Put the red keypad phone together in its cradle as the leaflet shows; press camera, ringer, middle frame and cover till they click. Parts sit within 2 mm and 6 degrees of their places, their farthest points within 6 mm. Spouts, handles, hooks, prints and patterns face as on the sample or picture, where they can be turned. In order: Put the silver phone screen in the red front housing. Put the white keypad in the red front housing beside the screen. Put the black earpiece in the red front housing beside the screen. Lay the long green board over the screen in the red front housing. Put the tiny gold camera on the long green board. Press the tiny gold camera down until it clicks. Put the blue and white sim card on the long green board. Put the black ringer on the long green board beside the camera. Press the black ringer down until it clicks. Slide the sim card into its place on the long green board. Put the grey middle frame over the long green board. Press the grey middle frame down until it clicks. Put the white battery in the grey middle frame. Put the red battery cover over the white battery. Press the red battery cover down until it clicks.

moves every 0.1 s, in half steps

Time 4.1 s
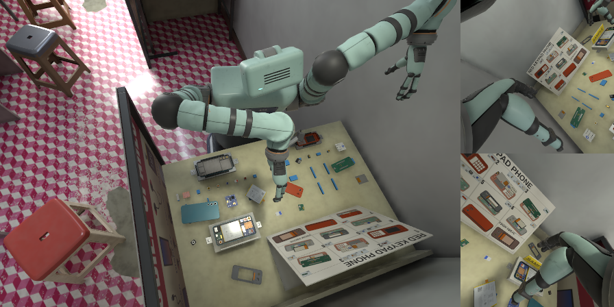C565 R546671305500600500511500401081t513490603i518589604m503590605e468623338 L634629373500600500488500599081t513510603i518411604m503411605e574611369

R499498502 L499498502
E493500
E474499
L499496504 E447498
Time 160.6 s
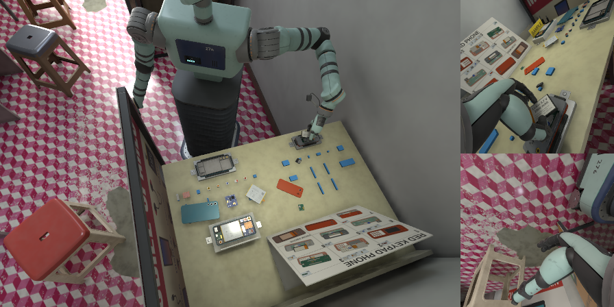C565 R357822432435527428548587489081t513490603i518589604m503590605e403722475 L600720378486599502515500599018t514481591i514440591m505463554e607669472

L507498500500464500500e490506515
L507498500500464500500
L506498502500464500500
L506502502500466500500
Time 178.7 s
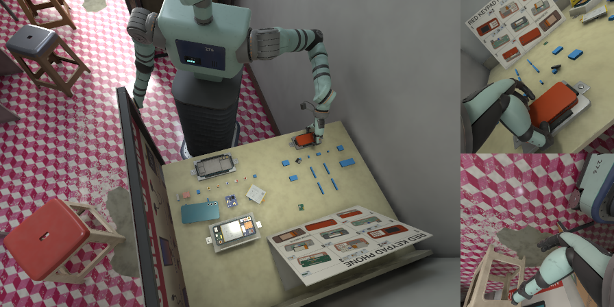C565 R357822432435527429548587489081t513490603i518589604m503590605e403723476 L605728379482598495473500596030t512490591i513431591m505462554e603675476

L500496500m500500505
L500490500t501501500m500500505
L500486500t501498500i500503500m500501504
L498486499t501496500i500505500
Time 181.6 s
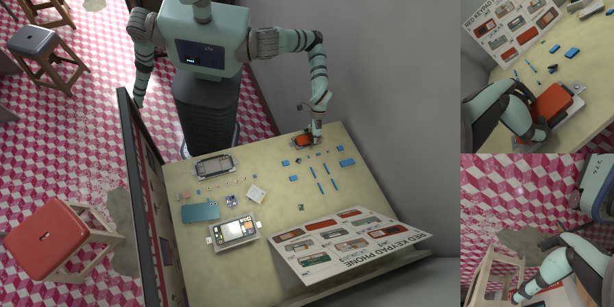C565 R357822432435527428549587489081t513490603i518589604m503590605e403723476 L603729378487599497472499596018t513482589i514438590m505464559e604676474

L502472497t500509503i499491503m500500503
L501452498t500509502
L503444502e507470507
L507448504e500488507
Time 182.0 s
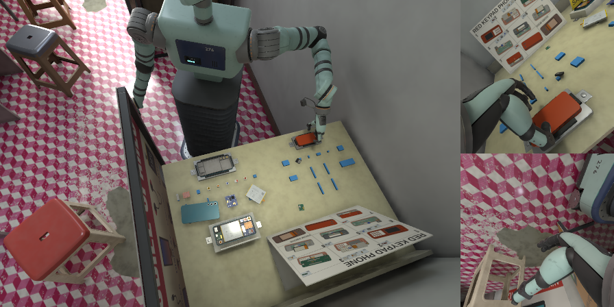C565 R357822432435527428549587489081t513490603i518589604m503590605e403722476 L604719378487599496472500596032t513491592i513430593m505464562e605671475

L510464504e497500505
L508478503e497502505
L504488500e497506501
Le498506499
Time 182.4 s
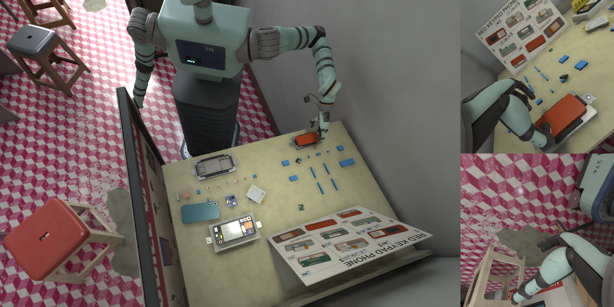C565 R357822432435527429548587489081t513490603i518589604m503590605e403722476 L606715379487599496472500596033t513492592i513430593m505464562e604671476

L500498500
hold
hold
hold
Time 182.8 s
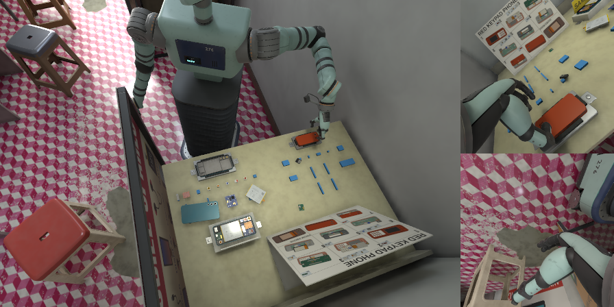C565 R357822432435527428548587489081t513490603i518589604m503590605e403722476 L606715379487599496473500596033t513492592i513430593m505464562e604671476

hold
hold
hold
hold
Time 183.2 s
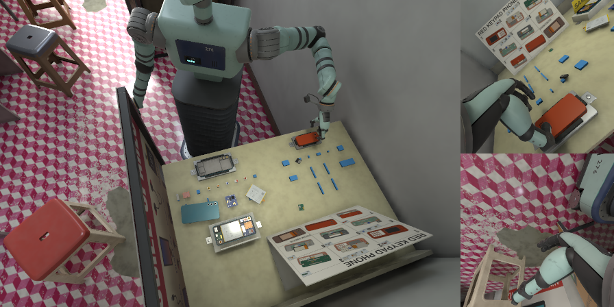C565 R357822432435527428548587489081t513490603i518589604m503590605e403722476 L606715379487599496472500596033t513492592i513430593m505464562e604671476

done
